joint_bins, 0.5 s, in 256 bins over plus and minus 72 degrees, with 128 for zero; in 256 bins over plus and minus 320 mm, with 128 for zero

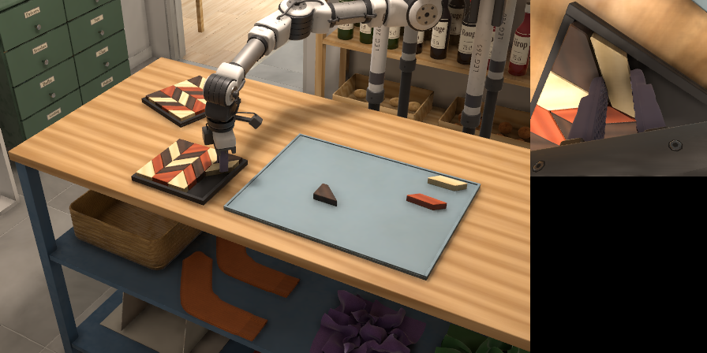R joints 48 94 -102 55 -85 89 -129, 844 -263 36, -10 -11 -99, 69 71 -15, 23. Torso joints 626. Base. Camera 2051 609 1009, -70 -43 -56, -51 86 -2

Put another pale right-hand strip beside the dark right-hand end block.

128 128 128 128 128 128 128 88 128 128 128 128
